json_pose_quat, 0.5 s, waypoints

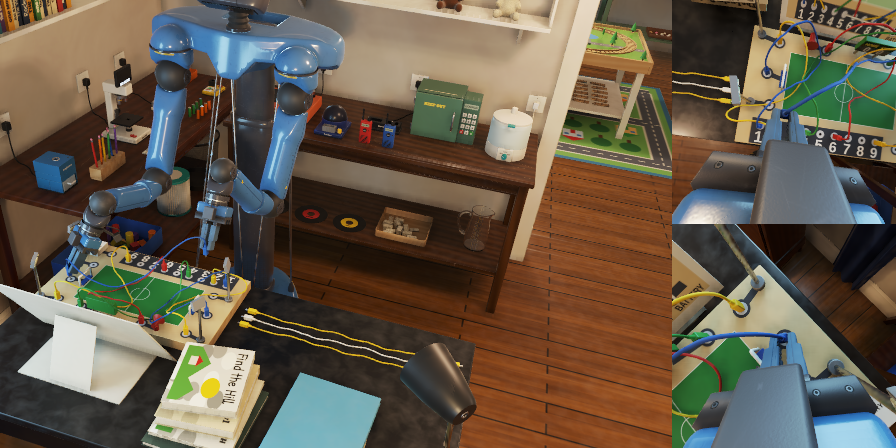R 643 -277 70, 44 -29 -85, -55 -84 0, 12. L 535 118 190, 53 0 -85, -1 -100 0, 12. Base. Camera 1937 829 1306, -81 -19 -55, -28 96 8
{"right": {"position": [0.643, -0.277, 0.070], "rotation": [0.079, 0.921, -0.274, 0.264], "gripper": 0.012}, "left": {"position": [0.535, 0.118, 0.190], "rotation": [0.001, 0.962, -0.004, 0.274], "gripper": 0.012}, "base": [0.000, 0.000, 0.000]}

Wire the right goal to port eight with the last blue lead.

{"right": {"position": [0.642, -0.276, 0.050], "gripper": 0.000}, "left": {"gripper": 0.000}}
